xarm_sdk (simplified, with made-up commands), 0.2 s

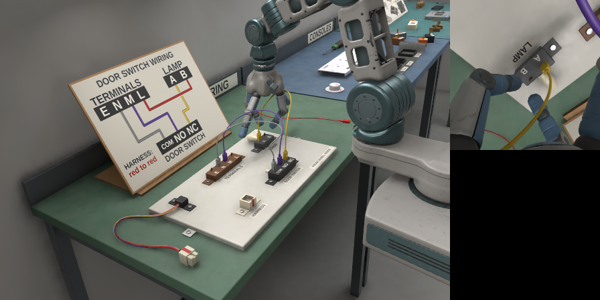R 566 1 75, 0 0 -100, 99 17 0, 20, tips 0 -20 157, 124 0 138, 0 19 157, -124 0 138. Base. Camera -186 862 601, 65 -60 -47, -70 -71 -8
arm.set_servo_cartesian([566.3, 1.0, 75.1, -179.7, 0.1, 99.5])
arm.set_gripper_position(106)
arm.move_thumb(0.0, -19.7, 157.3)
arm.move_index(124.0, 0.0, 137.9)
arm.move_middle(0.0, 19.4, 157.2)
arm.move_ring(-124.4, 0.0, 137.8)
base.move(0.0, 0.0, 0.0)

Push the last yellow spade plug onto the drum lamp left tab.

arm.set_servo_cartesian([574.7, -36.9, 109.9, -179.7, 0.2, 99.5])
arm.set_gripper_position(105)
arm.move_thumb(0.0, -19.6, 157.3)
arm.move_index(124.0, 0.0, 137.8)
arm.move_middle(0.0, 19.2, 157.3)
arm.move_ring(-124.4, 0.0, 137.9)
